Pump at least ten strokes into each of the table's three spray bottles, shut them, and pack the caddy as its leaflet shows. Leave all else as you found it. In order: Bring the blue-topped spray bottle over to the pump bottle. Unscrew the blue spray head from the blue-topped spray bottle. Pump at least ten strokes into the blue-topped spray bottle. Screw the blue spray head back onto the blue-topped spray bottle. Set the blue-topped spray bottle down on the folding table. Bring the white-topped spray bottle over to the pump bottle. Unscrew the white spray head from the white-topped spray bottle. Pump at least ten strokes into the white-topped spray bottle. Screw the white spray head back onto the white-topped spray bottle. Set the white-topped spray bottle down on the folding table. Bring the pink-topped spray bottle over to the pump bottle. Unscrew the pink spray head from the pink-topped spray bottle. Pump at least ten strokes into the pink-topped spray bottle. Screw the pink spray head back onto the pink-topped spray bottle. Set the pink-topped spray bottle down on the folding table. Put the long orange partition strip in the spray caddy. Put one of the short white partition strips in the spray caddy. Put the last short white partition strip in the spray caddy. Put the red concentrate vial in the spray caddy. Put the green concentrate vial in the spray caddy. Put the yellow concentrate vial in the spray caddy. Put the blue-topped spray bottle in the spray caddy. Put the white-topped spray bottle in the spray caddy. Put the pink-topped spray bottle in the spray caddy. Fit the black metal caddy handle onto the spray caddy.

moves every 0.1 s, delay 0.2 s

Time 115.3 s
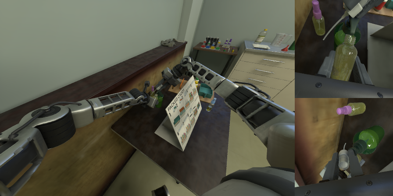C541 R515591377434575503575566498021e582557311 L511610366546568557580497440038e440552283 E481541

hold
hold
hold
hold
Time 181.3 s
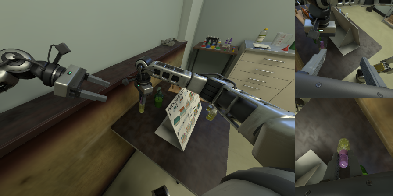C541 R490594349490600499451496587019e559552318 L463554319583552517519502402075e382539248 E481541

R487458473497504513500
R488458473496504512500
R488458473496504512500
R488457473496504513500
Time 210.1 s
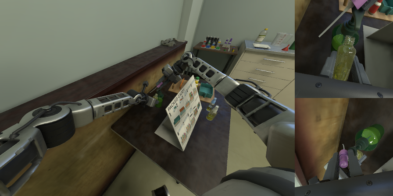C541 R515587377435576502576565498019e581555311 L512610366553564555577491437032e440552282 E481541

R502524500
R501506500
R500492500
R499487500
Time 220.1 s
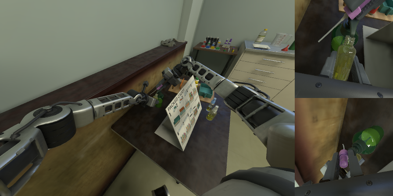C541 R516591377434575502575566498019e582557311 L512610367553564556577491437032e441552283 E481541

hold
hold
hold
hold
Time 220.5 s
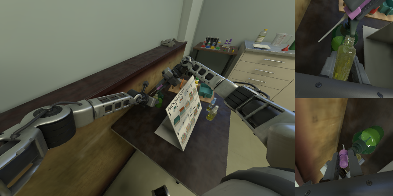C541 R516591377434575502575566498019e582557311 L512610367553564556577491437032e441552283 E481541

hold
hold
hold
hold
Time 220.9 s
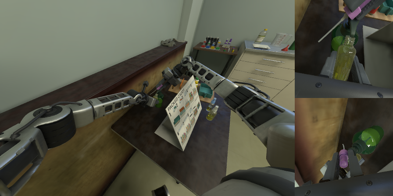C541 R516591377434575502575566498019e582557311 L512610367553564556577491437032e441552283 E481541

R502512500
R501505500
R500495500 L499500500
R500482500 L493495491
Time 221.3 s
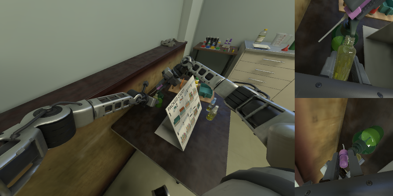C541 R516591377434575502575566498019e582557311 L512610367553564556577491437032e441552283 E481541

R499472498501499499500 L487491482
R495465490505495499500 L483487477500501500500
R491464480509490498500 L483483475500504500500
R488466471513487498500 L480477473500509500500
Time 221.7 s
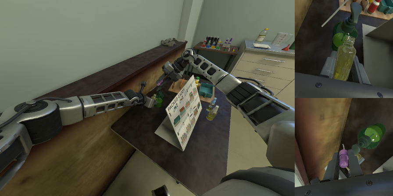C541 R515581376435576502576565500019e582554311 L508607361553564556577491436032e433548282 E481541

R487468467515484498500 L478472472501514501500
R486469465516482497500 L478468472502516501500
R485469464516482497500 L479467472502517500500
R486469464515482497500 L478467472502517499500
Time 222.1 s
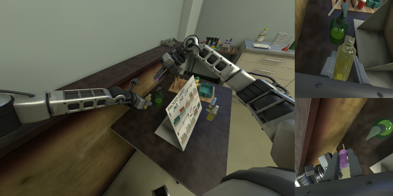C541 R510566363438578505576558529019e588550309 L499596349560563548567493426032e417539279 E481541

R486469464515482496500 L478467472503517498500
R485469465515482496500 L478467472504517497500
R485469465515482496500 L478466472504517497500
R486469465514482496500 L478466473504517496500
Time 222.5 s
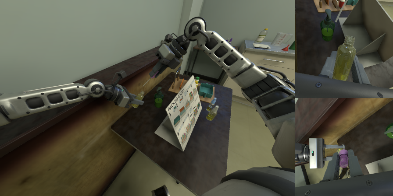C541 R504553347441580508566543561019e590546309 L490582337571561535547496412032e401538270 E481541

R486469465514482496500 L478467473505516495500
R485470465514482496500 L482473477505513496500
R485472466514482496500 L486479483504510497500
R486483474511486497500 L493489491
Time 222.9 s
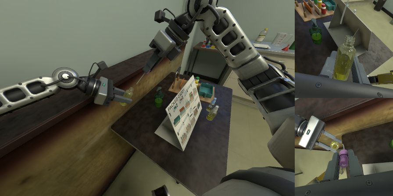C541 R497539331443582510548523585019e585539313 L480567326581555522525501403032e390540259 E481541

R486494483507491498500
R491500492504495499500
L500499501500500499500
L500499500
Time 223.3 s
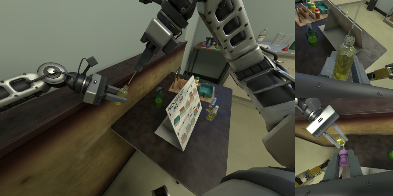C541 R491533321445582512532507595019e578534317 L477563322583553517519503402032e387540256 E481541

hold
hold
hold
hold
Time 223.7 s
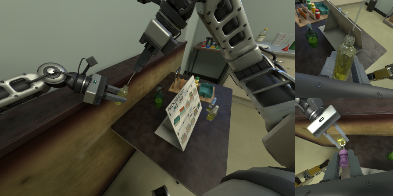C541 R491533321445582512531507595019e577534317 L477563322584552517519503402032e387541256 E481541

L500500499
hold
hold
hold
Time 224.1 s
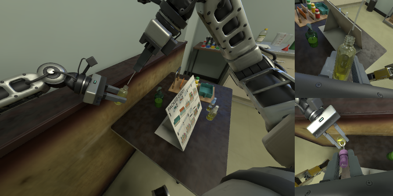C541 R491533321445582512531507595019e577534317 L477563322584552517519503402032e387541256 E481541

hold
hold
hold
hold
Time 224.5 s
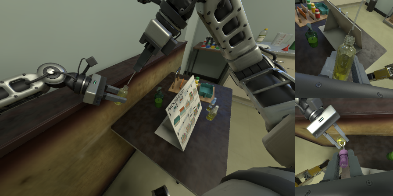C541 R491533321445582512531507595019e577534317 L477563322584552517519503402032e387541256 E481541

hold
hold
R497504500
R494509501
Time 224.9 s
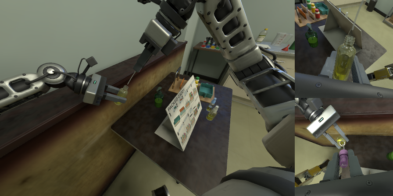C541 R491533321445582512531507595019e577534317 L477563322584552517519503402032e387541256 E481541

R492513501
R491514500
R490515500
R490516500
